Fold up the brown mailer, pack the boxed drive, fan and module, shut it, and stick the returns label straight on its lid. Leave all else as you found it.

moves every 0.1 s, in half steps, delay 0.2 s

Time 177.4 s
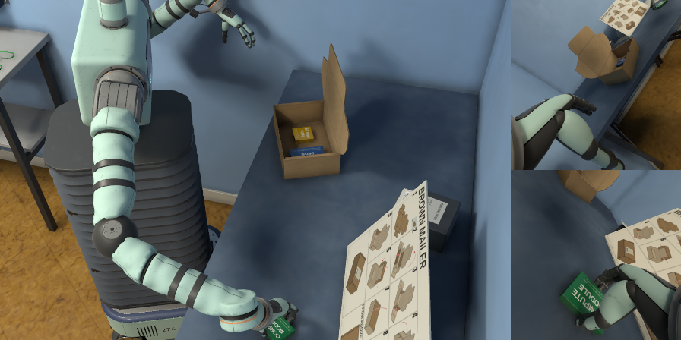C545 R497792419500600500580500560049t513508605i518569605m503570605e418728435 L475758655512599493414513549081t513510603i518412605m504411606e390757674

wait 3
R497466500
R497436500500498500500
R496414502500492500500e493444482
R498402506500484500500e500436483
R504408528500478500500
R510426553500476500500
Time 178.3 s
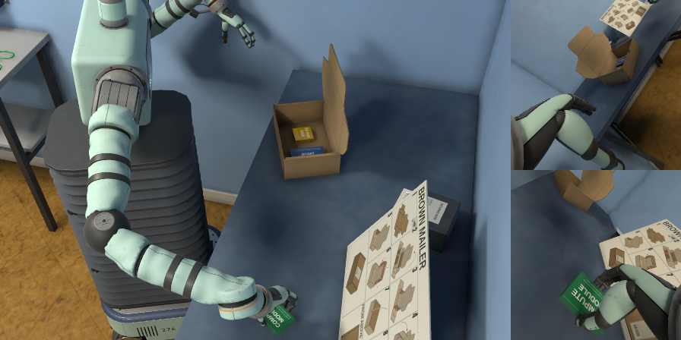C545 R497780419500600500579500562049t513508605i518569605m503570605e416720432 L475758655512599493414513549081t513510603i518412605m504411606e390757674

R514456575502478501500
R518482593502480501500
R519494602501482498500
R519496602501482498500
R519496602502482501500
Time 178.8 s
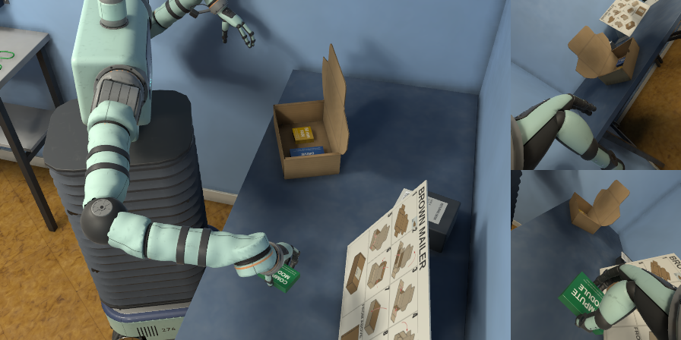C545 R500765435500600500564501577049t513508605i518569605m503570605e417711430 L475758655512599493414513549081t513510603i518412605m504411606e390757674

R519498602502482501500
R519498602501480498500
R519496602501480498500
R519496602503482500500
R520496603503482500500
